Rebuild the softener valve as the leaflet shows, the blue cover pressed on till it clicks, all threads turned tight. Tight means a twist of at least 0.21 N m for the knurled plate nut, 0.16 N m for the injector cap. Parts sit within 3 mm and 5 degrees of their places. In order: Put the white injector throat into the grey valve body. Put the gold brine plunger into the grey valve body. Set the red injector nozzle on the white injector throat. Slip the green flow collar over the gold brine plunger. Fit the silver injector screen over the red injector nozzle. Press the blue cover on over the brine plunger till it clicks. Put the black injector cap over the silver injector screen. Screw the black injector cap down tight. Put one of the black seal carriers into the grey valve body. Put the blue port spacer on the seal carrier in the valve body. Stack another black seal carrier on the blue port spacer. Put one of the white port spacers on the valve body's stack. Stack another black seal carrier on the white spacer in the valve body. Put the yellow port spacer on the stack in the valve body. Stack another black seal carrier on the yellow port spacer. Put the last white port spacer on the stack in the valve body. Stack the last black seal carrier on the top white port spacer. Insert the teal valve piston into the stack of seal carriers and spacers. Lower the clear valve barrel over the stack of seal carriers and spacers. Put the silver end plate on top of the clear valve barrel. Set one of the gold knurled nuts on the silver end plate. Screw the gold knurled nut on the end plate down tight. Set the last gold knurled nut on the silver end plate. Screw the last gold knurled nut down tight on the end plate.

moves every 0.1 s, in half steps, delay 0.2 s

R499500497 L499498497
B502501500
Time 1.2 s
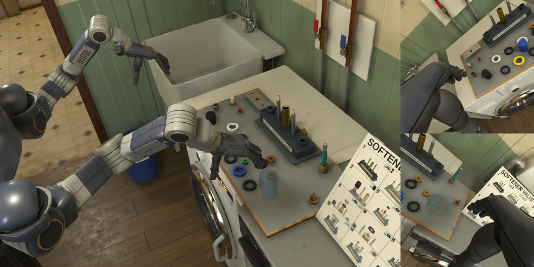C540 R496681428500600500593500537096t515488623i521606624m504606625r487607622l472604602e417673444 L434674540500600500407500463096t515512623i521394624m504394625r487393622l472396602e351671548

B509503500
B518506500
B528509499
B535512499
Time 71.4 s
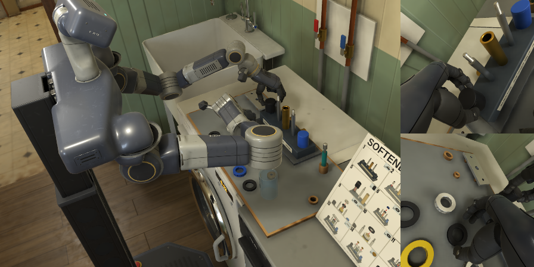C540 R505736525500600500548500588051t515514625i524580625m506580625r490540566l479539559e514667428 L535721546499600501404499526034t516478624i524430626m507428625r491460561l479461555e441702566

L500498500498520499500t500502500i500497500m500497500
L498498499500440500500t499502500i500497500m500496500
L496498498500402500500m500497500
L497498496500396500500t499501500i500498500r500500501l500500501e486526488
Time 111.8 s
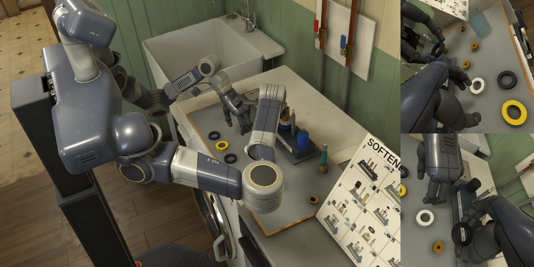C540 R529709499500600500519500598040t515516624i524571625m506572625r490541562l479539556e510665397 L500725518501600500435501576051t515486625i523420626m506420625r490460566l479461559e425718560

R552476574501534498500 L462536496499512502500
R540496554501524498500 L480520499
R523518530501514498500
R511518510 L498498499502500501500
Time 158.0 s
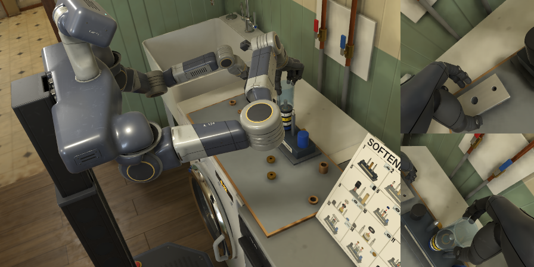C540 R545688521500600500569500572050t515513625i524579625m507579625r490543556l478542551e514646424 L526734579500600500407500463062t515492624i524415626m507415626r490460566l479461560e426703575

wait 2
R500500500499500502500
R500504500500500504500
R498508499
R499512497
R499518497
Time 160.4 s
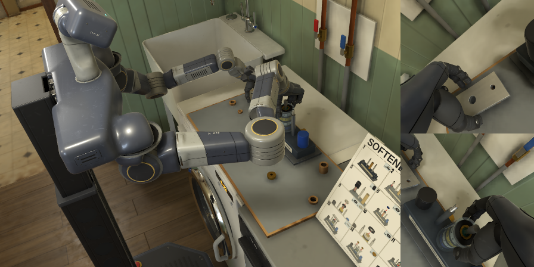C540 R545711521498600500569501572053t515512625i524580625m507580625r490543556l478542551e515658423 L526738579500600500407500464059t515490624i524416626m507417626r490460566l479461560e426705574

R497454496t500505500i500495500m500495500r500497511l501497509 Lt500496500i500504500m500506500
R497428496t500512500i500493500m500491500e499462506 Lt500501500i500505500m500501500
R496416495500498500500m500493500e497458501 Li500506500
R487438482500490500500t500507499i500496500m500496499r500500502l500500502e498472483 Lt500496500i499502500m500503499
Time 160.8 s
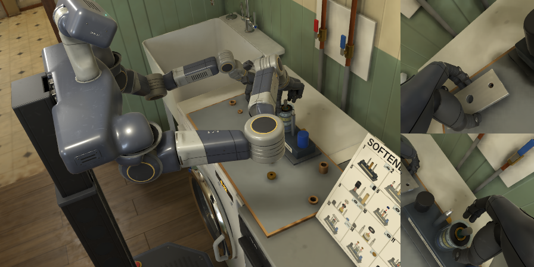C540 R545704521498600500569501572053t515511625i524580625m507580626r490541561l479539555e515656423 L526740579500600500407500464052t515487625i524420626m507421626r490460566l479461560e425706574

R480474465500480500500t500501500i500497500m500497500 Lt500486499i499504499m500507498r500499498l500500498
R471504451501472498500t500503499m500497499 Lt501478497i499507498m499511497r500500497
R466526444501468498500t501511498i499494499m500494499r500500497l500501498 L499494497t501478496i499509498l501500497
R463532440500466500500t500503500i500498500m500499500r499500500l500501500 L499472497t502478496i499510498m500512497r500500497
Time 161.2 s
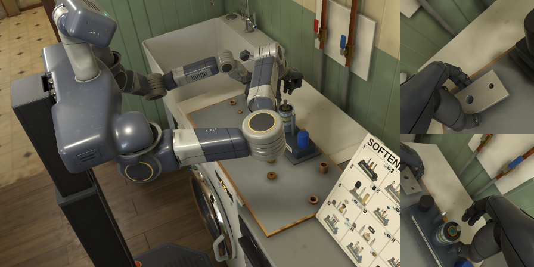C540 R542694516499600500562501579038t515521624i524574625m507574625r490540566l479539559e515650419 L526740579500600500407500464050t515487625i524422626m507422625r490460565l479461559e425706573

R463532440500466500500t501508499i500495499m500496499r500500499l500501499 L499444497t501479496r500500497l501499497
R463532440500466500500t499494501i500502500m500502501r500500502l500500501e485536438 L498416499
R463532440500464500500e481534441 L499396497r500500497l500500498e523452525
R466536444500466500500i500503501 L503390486l500500498e531446523
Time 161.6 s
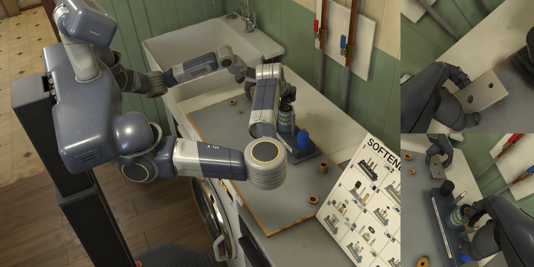C540 R535701504499600500540500592026t516528623i524569625m507570624r490540565l478540558e513658404 L526732579500600500407500464049t515486624i524422625m507422625r490460561l479460555e426704575

R468542452501468498500 L508398468e538448513
R479562467500480500500 L517420441r499499498l500499498e547458500
R490580484 L524442418e556466488
R497594494 L529460405e558472478
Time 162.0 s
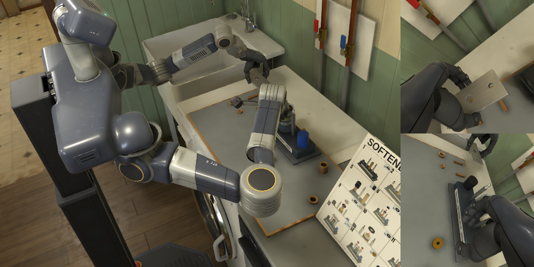C540 R528710493500600501517499599035t515522624i524572626m507572625r490540566l478539559e508666392 L528710575500600500407500464049t515486624i524422625m507423625r491460559l479460553e432694579

R498594499 L531466401r500499499l500499499e562472471
R498576499 L530468398e563472465
R496554498 L529468400e561472460
R496526498 L529466400r500499499e561466455
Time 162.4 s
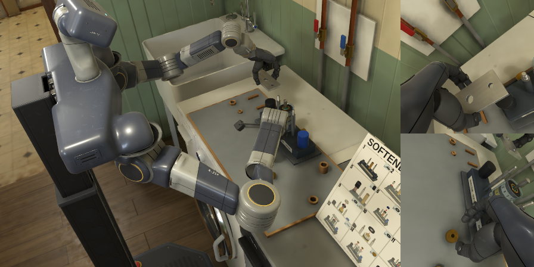C540 R527728492500600500516500599035t515522624i524572626m507572625r490540566l478539559e505676390 L534702557500600500407500464049t515486624i524422625m507423625r490459557l478459552e444687575

R498508499 L529468400
L527476404
L525486412
L517508437
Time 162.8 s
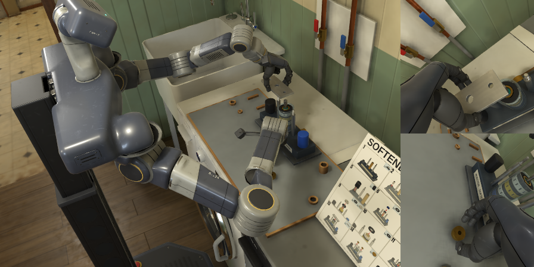C540 R527735491500600500516500599035t515522624i524572626m507572625r490540566l478539559e504680390 L541695532500600500407500464049t515486624i524422625m507423625r490458556l478459551e458680565

L508526466
L501522489
hold
hold
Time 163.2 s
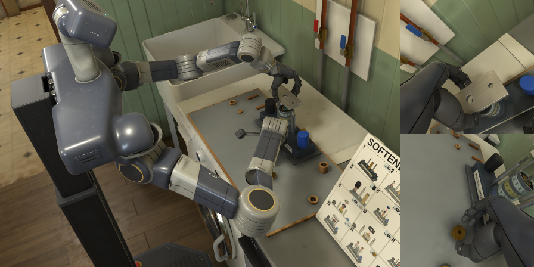C540 R527735491500600500516500599035t515522624i524572626m507572625r490540566l478539559e504680390 L545698520499600500407499464049t515486624i524422625m507423625r490458556l478459551e464679556

L497498501
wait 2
R497498501
R498498504 L496498503
hold
R497498501
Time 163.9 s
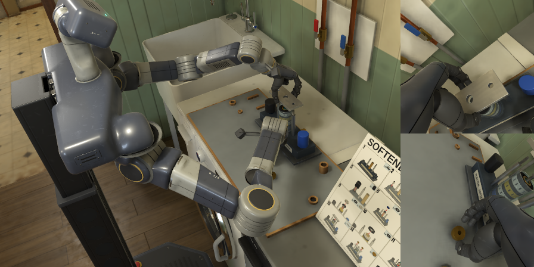C540 R527735491500600500516500599035t515522624i524572626m507572625r490540566l478539559e504680390 L545698521500600500407500464049t515486624i524422625m507423625r490458556l478459551e464679556

hold
hold
L497500501502500501500
L498502499504500502500
L498506499
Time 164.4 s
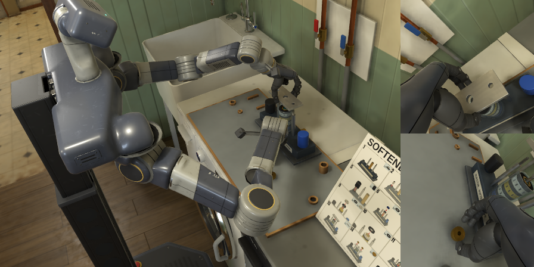C540 R527735492500600500516500599035t515522624i524572626m507572625r490540566l478539559e505680391 L545698521500600500407500464049t515486624i524422625m507423625r490458556l478459551e464680556

L497510501
L497514501e498500504
L497514501
L497514501500500500500
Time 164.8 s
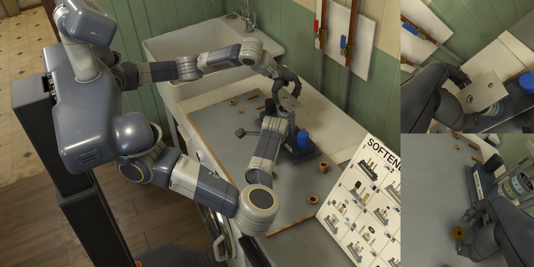C540 R527735492500600500516500599035t515522624i524572626m507572625r490540566l478539559e505680391 L545700521499600502407499464049t515486624i524422625m507423625r490458556l478459551e464680556

L497516501
L497520501
L497524501
hold
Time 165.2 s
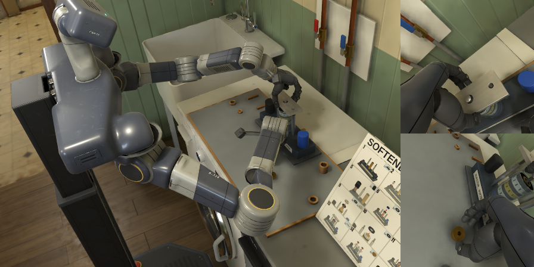C540 R527735492500600500516500599035t515522624i524572626m507572625r490540566l478539559e505680391 L545704521498600502407499464049t515486624i524422625m507423625r490458556l478459551e463681556

L496502500
hold
hold
R496512500 L498498499t501484498i500507499m499509498r500499500
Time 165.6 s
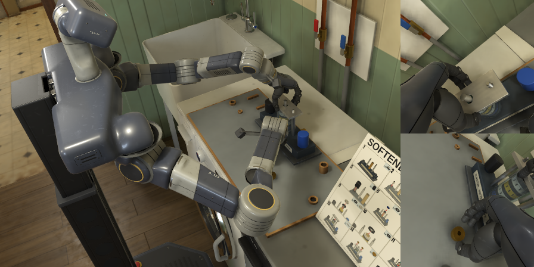C540 R527735492500600500516500599035t515522624i524572626m507572625r490540566l478539559e505680391 L545707521499600502407499464049t515486624i524422625m507423625r490458556l478459551e463683556

R495524502t500504500i500495500m500496500 Lt500495500i500502500m500503500r500499500
R496524500t500505500i500494500m500495500 Lt500501500i500499500m500499500r500501500
R497518501i500494500m500495500 L497494501t500502500i500498500m500498500r500501500
Rt500504500i500494500m500495500 L494476503t500503500i500497500m500497500
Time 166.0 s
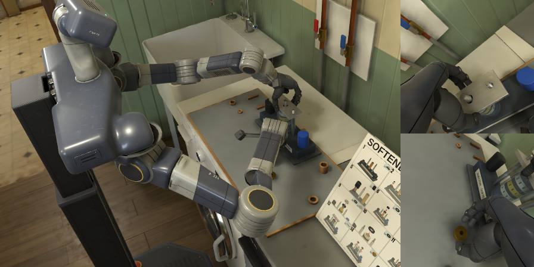C540 R527737492500600500516500599035t515522624i524572626m507572625r490540566l478539559e504682391 L545708521498600502407499464049t515486624i524422625m506422625r490457556l478459551e463683556

R497502501t500504500i500499500m500495500 L486458511t500504500i500496500m500496500
Rt501500500i500498500m500499500 L467450530500504500500t500503500i500496500m500495500r500500503l500501501
Rt501505499i500497499m500499499r500500499 L447454549500510500500t500501500r500501504l501502505
Rt501509497i499494498m500497498r500500497l501500497 L436470564498510499500m500498500r500501507l500501504e451510560
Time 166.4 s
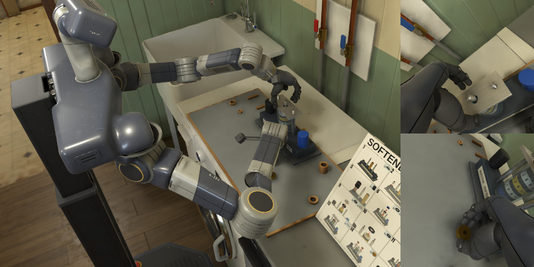C540 R527740492500600500516500599024t515526624i524566626m507566626r490540566l478539559e504683391 L544703522499600502407499464056t515490624i524419625m507419626r490458556l478459551e463681557

Rt500508498i499496498 L430484570497510501500l500501503e441516562
Rt500509498i499495499m500496499r500500497 L428490571499512502500r500501504l500500502e436522555
R498494499r500500497l501500498 L427490568500512500500r500500502e432524548
R498478499l501500498 L428492566500510500500r500500502l500500502e430522545
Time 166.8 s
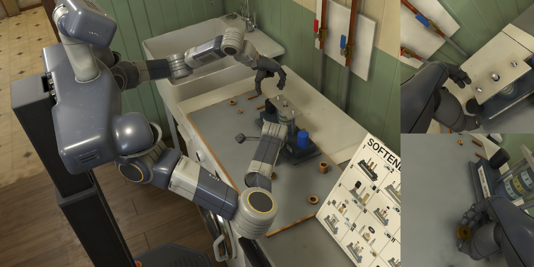C540 R527740492500600500516500599023t515527624i524565625m507565625r490540564l479539557e504683391 L532696534499600501404500471060t515491624i524416625m507415626r490459563l478460555e453683569

R498454499t501509498i499494498r500500497l500500498 L429490567500510500500
R497426501r500500497l500500498e513460497 L428490569500510500500l500500502
R497408501t501510498m499495498l500500498e515452501 L428492569497510501500
R499402506t502511497r500501497l500501498e517448506 L429492567497512501500l501500501
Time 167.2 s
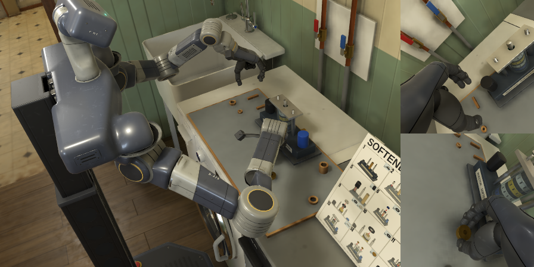C540 R527736492500600500516500599022t515527624i524565626m507565625r490540561l479539555e504681391 L517694549500600501402500479060t515491624i524416625m507415626r490460565l478460558e438688579

R502404514500498500500i499494498e519450516 L431494564500512500500
R511416535500488500500i499494499l500501499e525458542 L447500551500508500500
R520432558500478500500t501511498r500501499l500501499 L464506535500504500500
R525448574500472500500 L482506518
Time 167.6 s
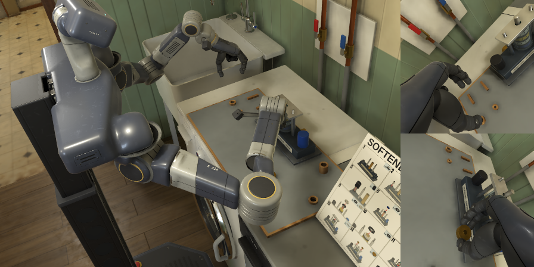C540 R527716493500600500515500599022t515527624i524565625m506565625r490541557l479540552e508670392 L501693564500600500401500487060t515491624i524416625m507415626r490460566l479460559e421693584

R528460584500472500500
R529466587500472500500i499493498r499501499
R528466584501470498500
R528470582501470498500e500472622
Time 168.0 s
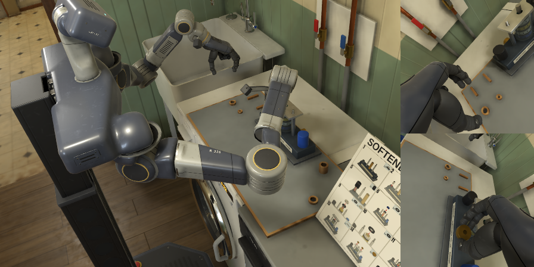C540 R533704509500600500496500600022t515528624i524565626m506565625r490542557l478541551e514665410 L497694569501600500401501489060t515491624i524416625m507415626r490460566l479460559e416695584

R524478575501472498500
R519496555501480498500
R512512533
R507512513500498500500
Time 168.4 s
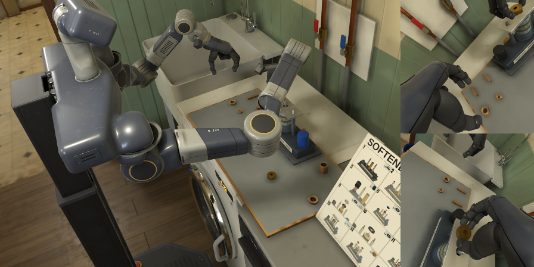C540 R539698527500600500474500597022t515527624i524565626m506565625r490542556l478541551e514660435 L497694569500600500401500489060t515491624i524416625m507415626r490460566l479460559e416695584

hold
hold
Rt500511497r500501500
hold
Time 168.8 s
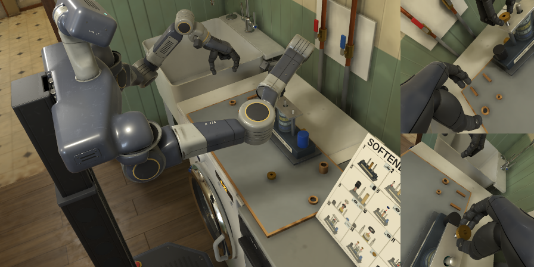C540 R541700532500600500470500595022t515527624i524565626m506565625r490542556l478541551e512660444 L497694569500600500401500489060t515491624i524416625m507415626r490460566l479460559e416695584

hold
hold
R498498495 L500498496
hold
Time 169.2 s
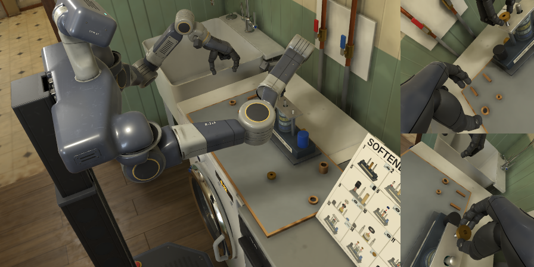C540 R541700532500600500470500595022t514528624i524565626m506565625r490543556l478541551e512660443 L497694569500600500401500489060t515491624i524416625m507415626r490460566l479460559e416695584

hold
hold
hold
R496502498
R496506498
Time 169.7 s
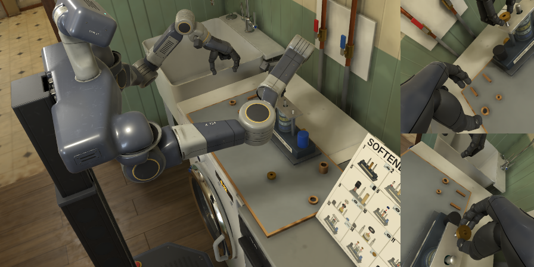C540 R541700532500600500470500595022t514528624i524565626m506565625r490543556l478541551e512660443 L497694569500600500401500489060t515491624i524416625m507415626r490460566l479460559e416695584

R499510497
R499512497
R497510496
R497506496
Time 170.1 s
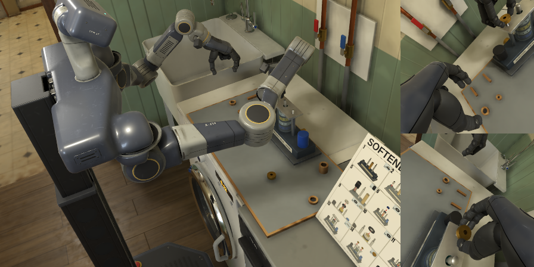C540 R541701532500600500470500595022t514528624i524565626m506565625r490543556l478541551e512661443 L497694569500600500401500489060t515491624i524416625m507415626r490460566l479460559e416695584

hold
hold
R499500497501536498500
R500500496501574498500e516490434
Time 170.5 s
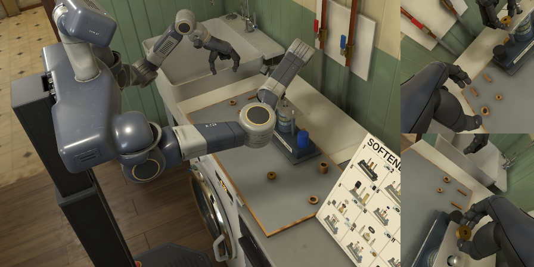C540 R541703532500600500470500595022t514528624i524565626m506565625r490543556l478541551e512662443 L497694569500600500401500489060t515491624i524416625m507415626r490460566l479460559e416695584

R499498493502586501500t502512497m501497499
R500498496502586501500
R499500497500584500500
R497500496500584500500e498474508
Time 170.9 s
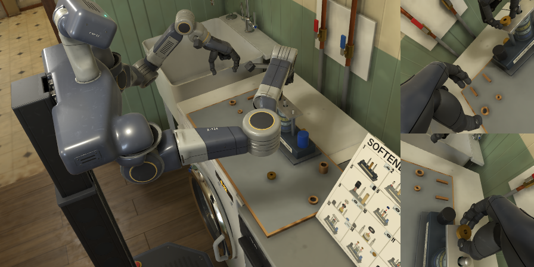C540 R541703532500600500520500598021t513528624i524565626m506565625r490543556l478541551e514659433 L497694569500600500401500489060t515491624i524416625m507415626r490460566l479460559e416695584

R496500498500588500500t503509498e496506534
R498500499500594500500t503510498e491524552
R497500496500602500500i498492498
R498500499499610502500t502506499i499495499m500497500
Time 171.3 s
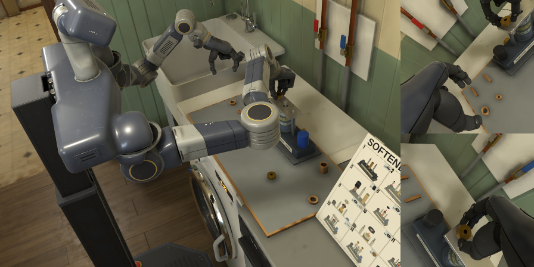C540 R541703532501600500574500567021t513528624i524565626m507565625r490543556l478541551e514655434 L497694569500600500401500489060t515491624i524416625m507415626r490460566l479460559e416695584

R498500499500612500500t500501500i500499500m500499500
R496500498500578500500t500499500i500502500m500502500e467490577
R497500496500492500500t500498500i500503500m500503500
R498500495499420502500t501497500i500504500m500504500
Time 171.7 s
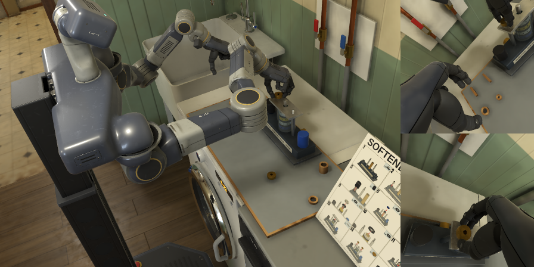C540 R541703532501600500600499496023t512527624i524565626m507566626r490543556l478541551e509656452 L497694569500600500401500489060t515491624i524416625m507415626r490460566l479460559e417695584

R499500493499394502500e532516406
R498498495502392501500i500503500r500500501l500500501
R496496498502400501500t501500500r500499502e516516434
R497498501502408501500r500498506l501498505
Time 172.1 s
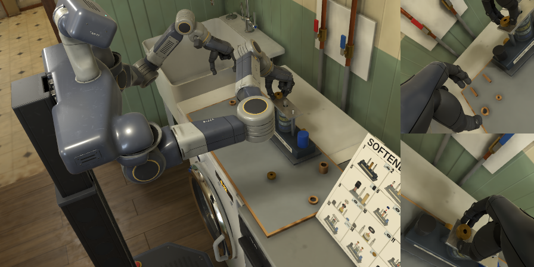C540 R541703531500600499588500548030t513524624i524569626m507570625r490543556l478541551e512656442 L497694568500600500401500489060t515491624i524416625m507415626r490460566l479460559e417695584

R500496500503412499500t501500500r500499504l500499503
R499500497502414501500t501500500i500499500m499500500l501497504e498534495
R500498496500414500500t501505500i500493500m499494500r500499505l500499505
R499498497500412500500
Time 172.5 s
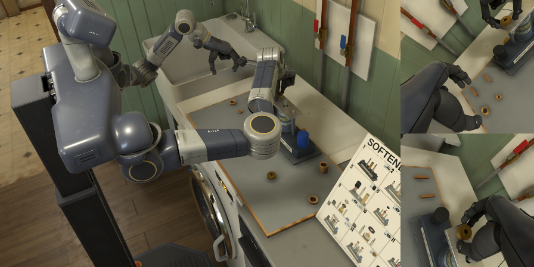C540 R541703532500600500538500593031t514524624i524571626m507570625r490541561l478540555e514662432 L497694569500600500401500489060t515491624i524416625m507415626r490460566l479460559e416695584

R498500499500412500500i500493500
R496500498501462498500t500501500i500498499m500499499
R497500496501534498500t500504499i499495499m500498499l501500499e507498470
R498498495501576498500t501510497i499496498m500497498r500500498l501501498
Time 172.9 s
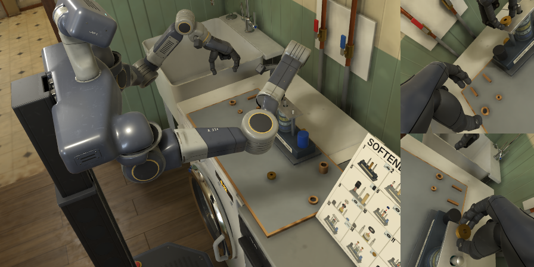C540 R541703532499600500478500598023t515527625i524566626m506565626r490540566l478539560e513665440 L497694569500600500401500489060t515491624i524416625m507415626r490460566l479460559e416695584

R497498494501586498500t503513496i499494498m500495498r500500497l501501497
R497498496500586500500t503511497i499493498m500494498
R496498500500588500500i499492498r500500497l501500497e498504508
R496498500501594498500r500500497e492530537
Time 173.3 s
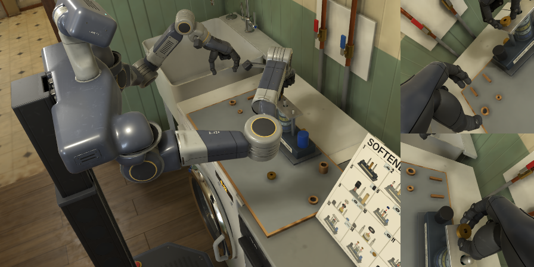C540 R541703531500600499531500595021t513529624i524566626m506565625r490540564l479540557e514663432 L497694569500600500401500489060t515491624i524416625m507415626r490460566l479460559e416695584

R496498498501600498500t503510498l500500498
R498498499500606500500t504510498r500500497l500500498
R497498501500610500500t502506499i499496499m500497499r500500499l500500499
R497498501498612499500t500501500i500499500m500499500r500500501l500500501
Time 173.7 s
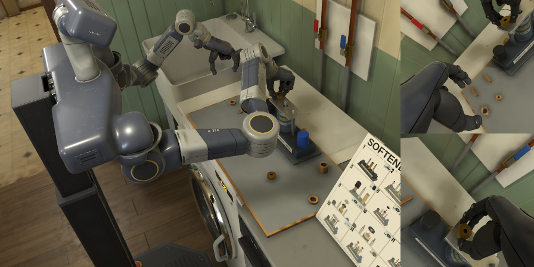C540 R541703532500600500585500552021t514529624i524565626m506564625r490540561l479540555e513665437 L497694569500600500401500489060t515491624i524416625m507415626r490460566l479460559e416695584

R497496501498578499500t500499500i500502500m500502500
R498496499499492497500t500498500i500503500m500503500e503492495
R499498497498420499500t501498500i500504500m500503500
R500498491500392500500
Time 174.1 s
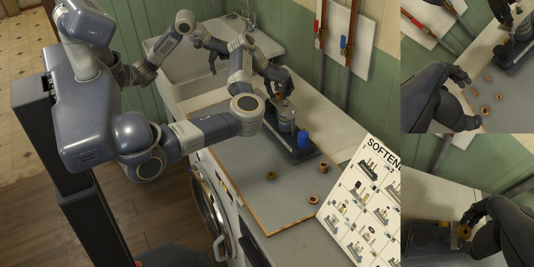C540 R540703532500600500600500493024t513527624i524566626m506566625r490540561l478540555e507663456 L497694569500600500401500489060t515491624i524416625m507415626r490460566l479460559e416695584

R499498493500392500500e522526419
R497498496500398500500i500501500m500501500r500500501l501500501e513514435
R497498501500404500500t501499500m500501500r500500502l500500502
R500498500502408501500i499500500m500501500r500501503e501518480
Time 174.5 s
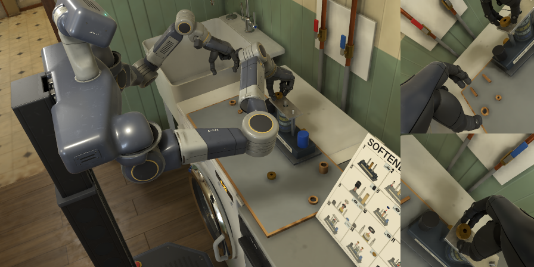C540 R541703531500600499577500564028t513525624i525570626m506568625r490540561l478540555e513665439 L497694568500600500401500489060t515491624i524416625m507415626r490460566l479460559e416695584

R501498498502410501500t501499500r500500502l500500502
R502498496502412501500t501505500i499494500m500495500r500500503l501499503
R499500497500410500500t501505500
R499500497501420498500i500493500m500495500l500500501
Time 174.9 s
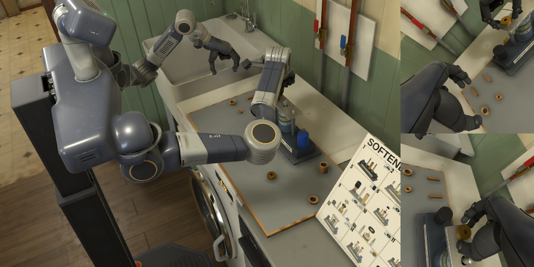C540 R541703532500600500519500598030t514524624i524570626m506569625r490540564l478540558e514669434 L497694569500600500401500489060t515491624i524416625m507415626r490460566l479460559e416695584

R496498498501482498500t501500500i500497499m500499500e498494512
R496498495500552500500t500505499i500496499m500499499r500500499
R497498494500584500500t501511497i499496498m500497498r500500497l500500497
R496498495501590498500t502513497i499495498m500495498l501500497e504508471
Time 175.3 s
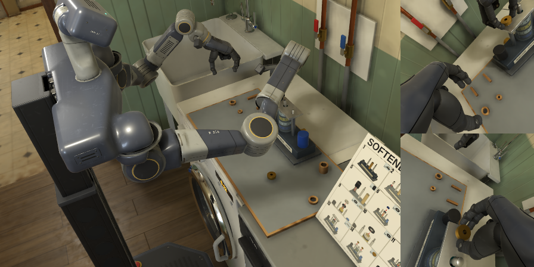C540 R541703532500600499489501599023t515526625i524565626m506565625r490540566l478539559e512668441 L497694569500600500401500489060t515491624i524416625m507415626r490460566l479460559e416695584

R496500498501592498500t503511497i499493498r500500497e495528502
R497498501500600500500i499492498m500493498r500500497l501501498e483546536
R498498499500608500500r500500497l501501498e480532560
R498498499501612498500m500494498r500500497l500500498
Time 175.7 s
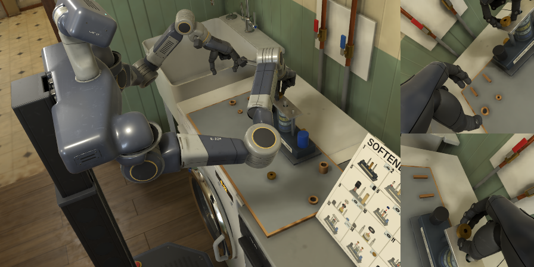C540 R541703532500600500554500584021t514529624i524566625m506565625r490540563l479539557e513672434 L497694569500600500401500489060t515491624i524416625m507415626r490460566l479460559e416695584

R496498498499612497500t502508498i499495499m500496499l500500499
R498498499498612499500t500503500i500499500m500499500r500500501l500500501
R498498499498590499500t500499500i500501500m500501500
R496498498498510499500t500498500i500503500m500503500e496490512
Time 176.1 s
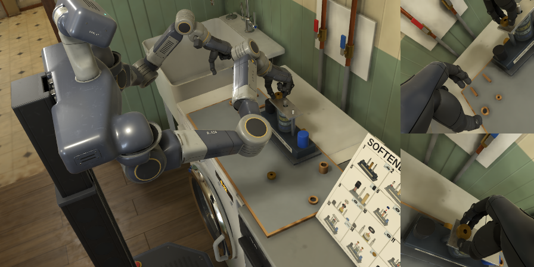C540 R541703532500600501598500518021t514528624i524565625m506564625r490540560l479540554e509674448 L497694569500600500401500489060t515491624i524416625m507415626r490460566l479460559e416695584

R497498496498432499500t501497500i500504500m500504500
R499500493500396500500
R499498493500390500500t500499500e523522420
R499498497500392500500i500501500r500500501l500500501
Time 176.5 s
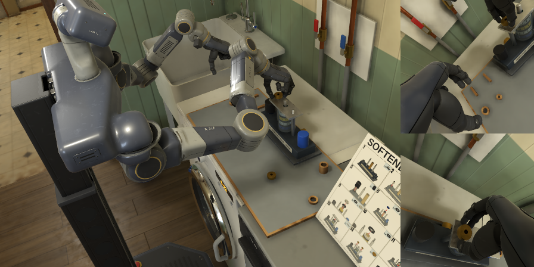C540 R540703532500600500597500525028t513525624i524568626m506568625r491540561l479540556e508673451 L497694569500600500401500489060t515491624i524416625m507415626r490460566l479460559e416695584

R498498499500394500500t501500500r500500502l500500502e510506455
R500498500500398500500m500501500
R501496498502402501500t501502500i500497500m500498500r500500504l500499503
R499498497501402503500t501505500i500494500m500495500
